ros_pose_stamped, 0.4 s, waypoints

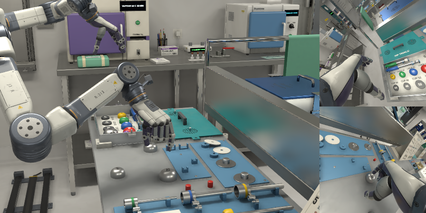R 465 -488 86, 0 0 -100, 51 -86 0, 40, tips 15 9 125, 15 85 125, 6 43 74, -10 40 66, -22 39 59. L 520 32 293, 0 0 -100, -100 0 0, 96, tips 15 12 123, 21 -106 124, 4 -106 125, -13 -107 122, -28 -104 102. Base. Camera -30 -1433 526, 45 85 -29, 88 -47 -1
right_pose: {position: {x: 0.4650, y: -0.4880, z: 0.0864}, orientation: {x: -0.964, y: -0.264, z: 0.001, w: 0.000}}
right_gripper: {position: 0.0402}
right_thumb: {thumb_x: 0.0149, thumb_y: 0.0088, thumb_z: 0.1246}
right_index: {index_x: 0.0151, index_y: 0.0847, index_z: 0.1253}
right_middle: {middle_x: 0.0061, middle_y: 0.0433, middle_z: 0.0738}
right_ring: {ring_x: -0.0099, ring_y: 0.0402, ring_z: 0.0660}
right_little: {little_x: -0.0217, little_y: 0.0392, little_z: 0.0593}
left_pose: {position: {x: 0.5199, y: 0.0315, z: 0.2931}, orientation: {x: 0.708, y: -0.707, z: 0.000, w: 0.000}}
left_gripper: {position: 0.0960}
left_thumb: {thumb_x: 0.0151, thumb_y: 0.0120, thumb_z: 0.1231}
left_index: {index_x: 0.0211, index_y: -0.1056, index_z: 0.1242}
left_middle: {middle_x: 0.0040, middle_y: -0.1062, middle_z: 0.1253}
left_ring: {ring_x: -0.0125, ring_y: -0.1069, ring_z: 0.1215}
left_little: {little_x: -0.0281, little_y: -0.1044, little_z: 0.1022}
base: {forward: 0.0000, left: 0.0000, turn_left: 0.000}

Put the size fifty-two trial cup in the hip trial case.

right_pose: {position: {x: 0.4675, y: -0.5412, z: 0.0551}, orientation: {x: -0.984, y: -0.177, z: 0.001, w: -0.003}}
right_thumb: {thumb_x: 0.0148, thumb_y: 0.0084, thumb_z: 0.1246}
right_index: {index_x: 0.0152, index_y: 0.0848, index_z: 0.1253}
right_middle: {middle_x: 0.0061, middle_y: 0.0432, middle_z: 0.0737}
right_ring: {ring_x: -0.0099, ring_y: 0.0403, ring_z: 0.0659}
right_little: {little_x: -0.0213, little_y: 0.0391, little_z: 0.0588}
left_pose: {position: {x: 0.5200, y: 0.0314, z: 0.2930}, orientation: {x: 0.708, y: -0.707, z: 0.001, w: 0.001}}
